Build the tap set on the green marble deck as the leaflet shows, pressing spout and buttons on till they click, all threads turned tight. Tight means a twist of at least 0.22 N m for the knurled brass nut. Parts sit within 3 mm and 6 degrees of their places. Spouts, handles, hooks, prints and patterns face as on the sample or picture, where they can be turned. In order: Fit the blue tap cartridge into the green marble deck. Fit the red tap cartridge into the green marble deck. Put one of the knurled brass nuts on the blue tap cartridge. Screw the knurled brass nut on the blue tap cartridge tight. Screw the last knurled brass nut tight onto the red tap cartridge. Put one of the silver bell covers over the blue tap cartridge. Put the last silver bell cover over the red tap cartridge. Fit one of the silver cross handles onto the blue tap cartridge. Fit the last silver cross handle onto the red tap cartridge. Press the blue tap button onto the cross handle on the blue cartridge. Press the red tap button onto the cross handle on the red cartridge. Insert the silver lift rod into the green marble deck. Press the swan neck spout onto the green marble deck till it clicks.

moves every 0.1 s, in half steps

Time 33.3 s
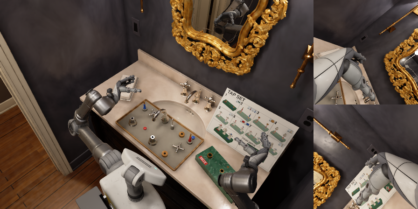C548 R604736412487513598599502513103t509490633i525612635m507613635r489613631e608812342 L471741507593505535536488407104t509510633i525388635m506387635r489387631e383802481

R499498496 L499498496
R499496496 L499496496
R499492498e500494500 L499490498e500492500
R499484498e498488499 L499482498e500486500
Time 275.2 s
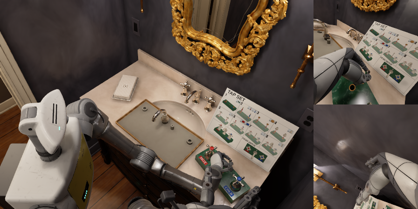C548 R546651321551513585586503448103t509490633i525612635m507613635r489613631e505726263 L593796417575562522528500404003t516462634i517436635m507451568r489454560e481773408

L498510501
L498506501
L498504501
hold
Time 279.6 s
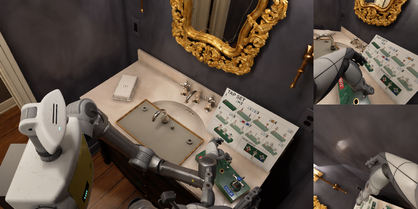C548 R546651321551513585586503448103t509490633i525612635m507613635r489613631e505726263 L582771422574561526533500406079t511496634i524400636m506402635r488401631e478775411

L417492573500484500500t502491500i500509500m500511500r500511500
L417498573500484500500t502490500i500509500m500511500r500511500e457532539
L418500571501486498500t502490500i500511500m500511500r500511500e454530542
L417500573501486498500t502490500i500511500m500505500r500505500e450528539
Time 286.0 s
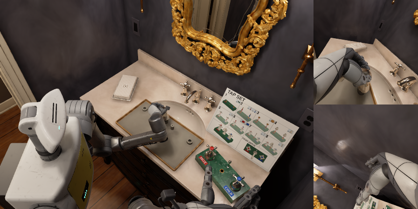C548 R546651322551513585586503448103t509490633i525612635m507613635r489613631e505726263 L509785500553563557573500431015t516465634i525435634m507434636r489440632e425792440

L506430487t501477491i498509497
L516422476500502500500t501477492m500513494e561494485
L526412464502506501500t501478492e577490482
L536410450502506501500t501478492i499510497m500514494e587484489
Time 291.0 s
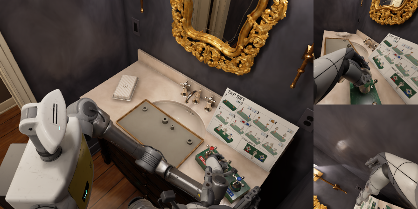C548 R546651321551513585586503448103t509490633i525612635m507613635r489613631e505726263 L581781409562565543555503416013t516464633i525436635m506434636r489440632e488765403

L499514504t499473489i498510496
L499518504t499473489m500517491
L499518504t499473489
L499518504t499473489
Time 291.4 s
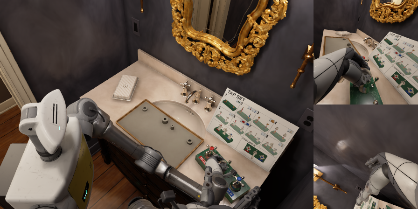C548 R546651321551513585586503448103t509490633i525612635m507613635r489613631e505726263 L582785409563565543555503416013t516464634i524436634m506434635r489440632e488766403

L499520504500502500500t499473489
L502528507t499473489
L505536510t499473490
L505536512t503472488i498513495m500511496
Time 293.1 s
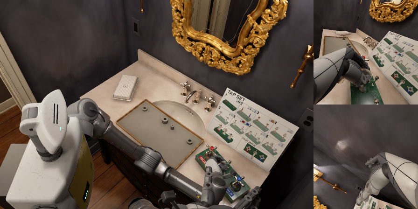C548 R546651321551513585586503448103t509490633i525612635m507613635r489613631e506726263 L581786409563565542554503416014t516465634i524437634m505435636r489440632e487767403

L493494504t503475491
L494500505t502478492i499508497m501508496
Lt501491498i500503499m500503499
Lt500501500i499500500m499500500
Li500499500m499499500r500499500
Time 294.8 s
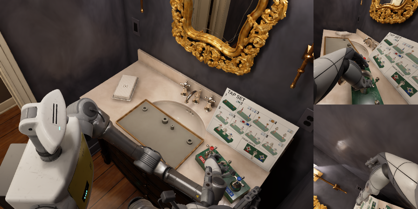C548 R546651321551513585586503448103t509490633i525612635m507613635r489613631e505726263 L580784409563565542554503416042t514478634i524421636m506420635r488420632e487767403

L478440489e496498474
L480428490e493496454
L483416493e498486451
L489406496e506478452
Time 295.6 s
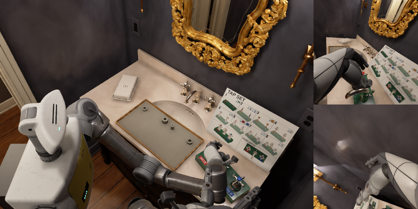C548 R546651321551513585586503448103t509490633i525612635m507613635r489613631e505726263 L575752405563565542554502416042t514478634i524421636m507420635r488420632e487762388

L497486503
hold
hold
hold
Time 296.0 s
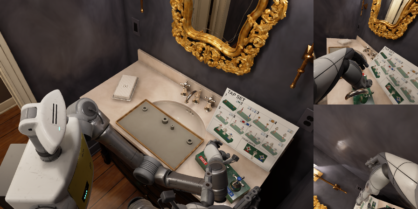C548 R546651321551513585586503448103t509490633i525612635m507613635r489613631e505726263 L575749405563565542554503416042t514478634i524421636m507420635r488420632e487761388

hold
hold
hold
hold
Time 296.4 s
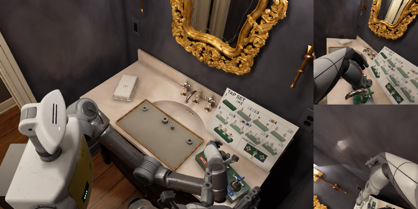C548 R546651321551513585586503448103t509490633i525612635m507613635r489613631e505726263 L575749405563565542554503416042t514478634i524421636m507420635r488420632e487761388

hold
hold
hold
hold
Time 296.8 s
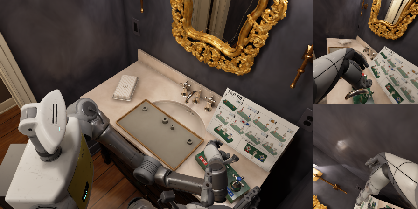C548 R546651321551513585586503448103t509490633i525612635m507613635r489613631e505726263 L575749405563565542554503416042t514478634i524421636m507420635r488420632e487761388

done
